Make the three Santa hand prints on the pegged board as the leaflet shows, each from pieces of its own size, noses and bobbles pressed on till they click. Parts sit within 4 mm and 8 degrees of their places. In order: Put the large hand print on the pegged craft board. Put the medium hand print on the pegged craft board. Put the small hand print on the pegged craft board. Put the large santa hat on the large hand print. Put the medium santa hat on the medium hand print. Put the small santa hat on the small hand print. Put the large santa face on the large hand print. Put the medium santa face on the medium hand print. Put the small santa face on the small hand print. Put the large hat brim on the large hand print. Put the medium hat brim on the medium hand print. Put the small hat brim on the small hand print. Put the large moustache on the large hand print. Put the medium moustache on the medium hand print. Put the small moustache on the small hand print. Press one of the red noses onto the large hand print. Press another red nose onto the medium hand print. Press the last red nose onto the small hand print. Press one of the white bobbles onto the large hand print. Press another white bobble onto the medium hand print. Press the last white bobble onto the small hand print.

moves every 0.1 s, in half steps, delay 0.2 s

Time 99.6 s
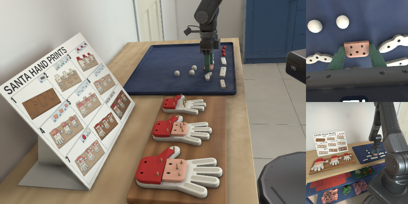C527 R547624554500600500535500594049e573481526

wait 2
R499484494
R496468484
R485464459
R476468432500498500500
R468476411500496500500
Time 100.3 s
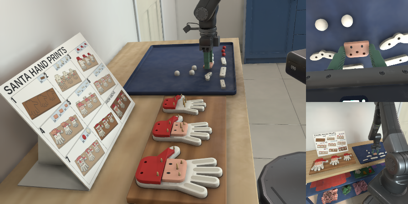C527 R546619552500600500535500593049e575478524

R464482401500494500500
R462484398500494500500
R462484398498494500500
R462486400498494500500
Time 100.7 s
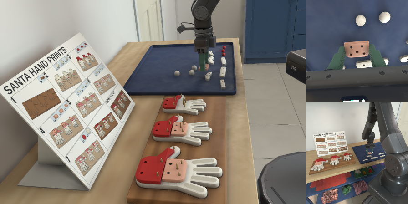C527 R538615533500600501532499595049e576475511

R464486399
R462486400498496502500
R462486400498494502500
R462486400500494500500
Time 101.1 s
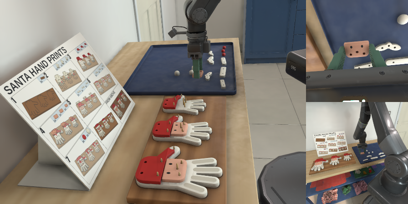C527 R529612511500600500529500596049e575474497

R464486397500494500500
R462486400498494500500
R462486402498496500500
R465490409498496500500
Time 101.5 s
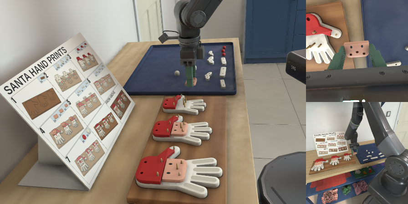C527 R521609489500600501525499597049e575475484

R470496419500496500500
R479504442
R488508463498498500500
R494506485
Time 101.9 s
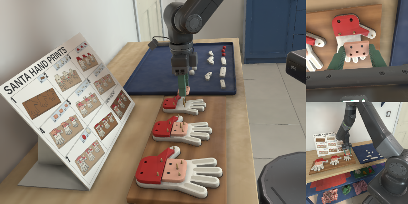C527 R513608470500600501522499598049e574478474

hold
hold
hold
hold
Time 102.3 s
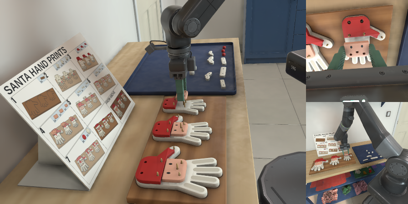C527 R512609467500600500521500598049e573481471

hold
hold
R502500502
hold
R502498502
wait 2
R502506500
R502512500
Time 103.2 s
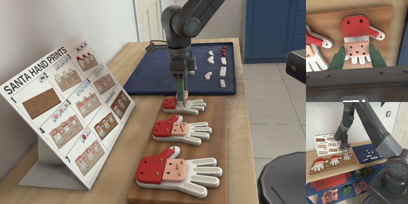C527 R512609467500600500521500598049e573480472

R502520500
R502524502500498502500
R502526502
R502522500
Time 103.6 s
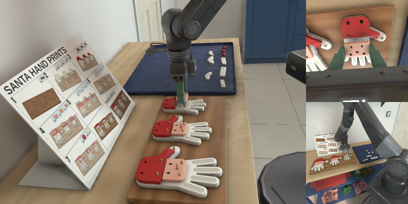C527 R512611467500600500521500598049e571482471

R502514500
hold
hold
R502498502500500500512
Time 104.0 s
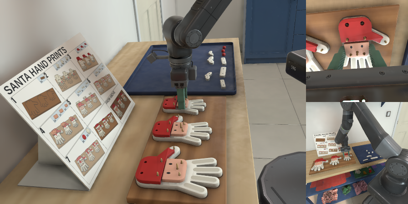C527 R512617467500600500520500598049e569485470

hold
hold
hold
hold
hold
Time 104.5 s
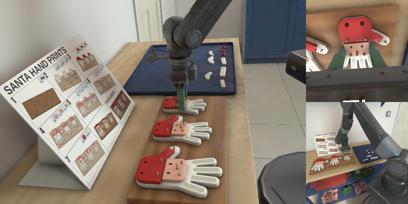C527 R512617467500600500520500598049e569485470

R500496500
R500482500
R502466502
R507450509
R514444520500500500540
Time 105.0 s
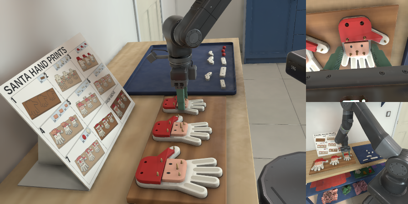C527 R512615467500600500520500598061e570484470

R532462547500502500500
R546486571
R554502588
R559510592500502500500
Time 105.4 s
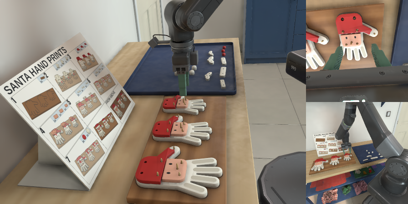C527 R516606472500600500521500598061e576476475

R561514594
R561512594502502500500
R561512594
R559512594500502500500
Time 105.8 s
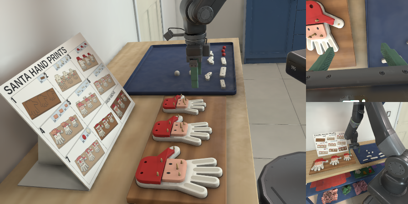C527 R526607489500600499522501598101e579472485

R559514594
R561512592502502500500
R561512592502502500500
R559512590502502500500
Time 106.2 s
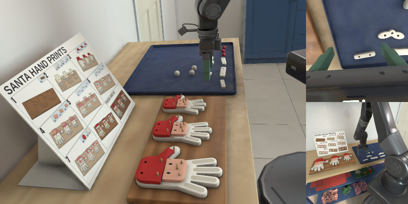C527 R539610509500600499523501597101e581470497

R554516584
R549518573502502500500
R536520552
R522518532
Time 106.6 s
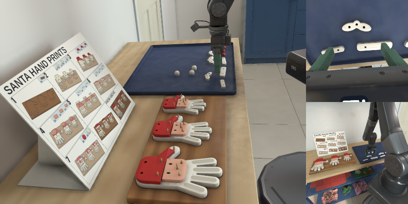C527 R553614531500600500525500597101e582470509

R510510513
hold
R502500500
hold
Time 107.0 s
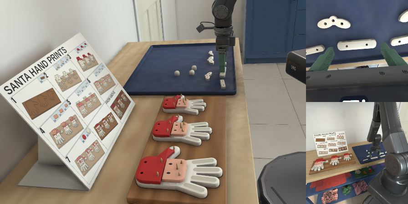C527 R558617539500600500525500597101e580472516

hold
hold
R502498498
R502498496
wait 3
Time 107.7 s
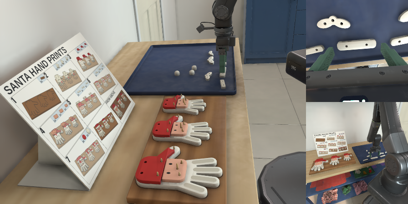C527 R558617539500600500525500597101e580472516

R500512500
R500524500
R502528500
R502524500
R502514498
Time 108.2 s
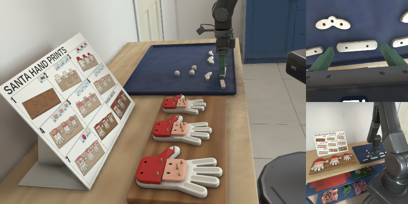C527 R558619539500600500525500597101e578474516

hold
hold
R502498500500500500496
hold
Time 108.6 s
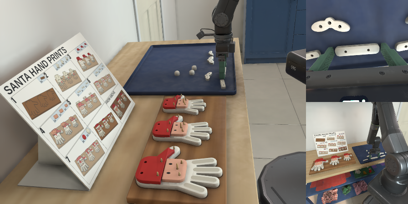C527 R558624539500600500525500597101e575476517

hold
hold
R502500498500500500496
hold
R502498500500500500496
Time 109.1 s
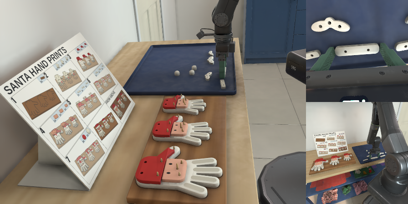C527 R558624539500600500525500597093e575476517

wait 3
R499484494
R496470484
R485466459
R474472433
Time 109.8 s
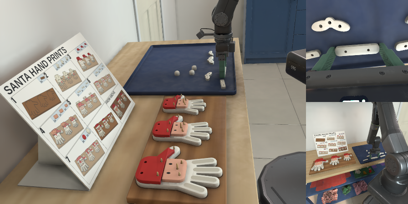C527 R558622539500600500525500597093e576476517

R464478414
R461486404
R458488400498498500500
R458490400
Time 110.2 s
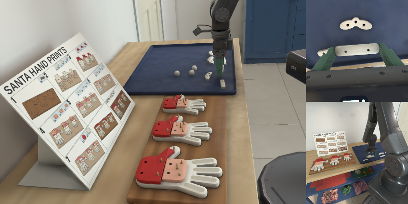C527 R554617529500600501525499597093e579471506

R459490402
R459490402
R458488400498498500500
R458490400
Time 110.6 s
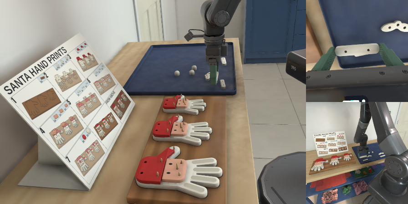C527 R543614505500600501525499597093e579471491

R459490402
R459490402
R459488402500498502500
R460490402
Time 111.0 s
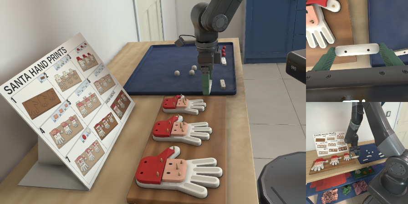C527 R534612483501600500524500597093e579473479

R460490402498498500500
R459490402
R457490402
R459490402
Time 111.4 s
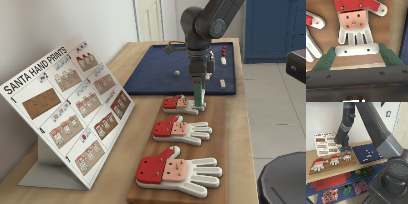C527 R524610462500600501523499597093e578477468

R459492404500498500500
R459494404
R459494402
R459494402498498502500
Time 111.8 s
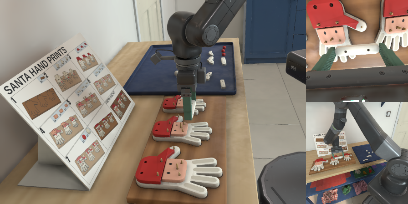C527 R515609440500600501522499598093e577483457

R459496404
R459498404
R459500404498498500500
R459500406
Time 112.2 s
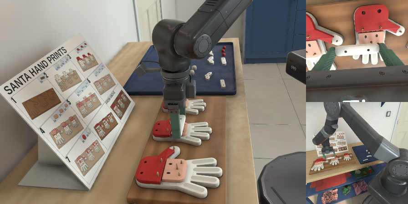C527 R506608421500600501521499598093e574493447

R462502414
R467504423
R477510444
R486514467
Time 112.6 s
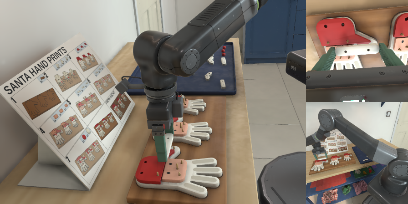C527 R497608400500600500520500598093e570508437

R495508489
hold
hold
hold
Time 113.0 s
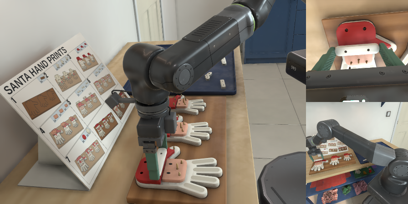C527 R492611390500600500520500598093e568518432

R500498502
hold
R500502502
R502508502
R502514502
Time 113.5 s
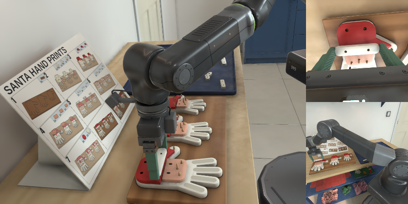C527 R492611390500600500520500598093e568518432

R502516502
R502512502
hold
R502498502
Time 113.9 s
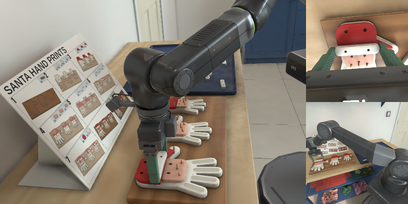C527 R492613390500600500520500598093e568520432

hold
hold
R502498502500500500512
hold
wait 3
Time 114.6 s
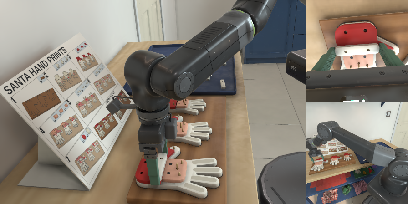C527 R492614390500600500520500598094e568520432

hold
R500490504
R503474508
R511466527500500500496
R523468558
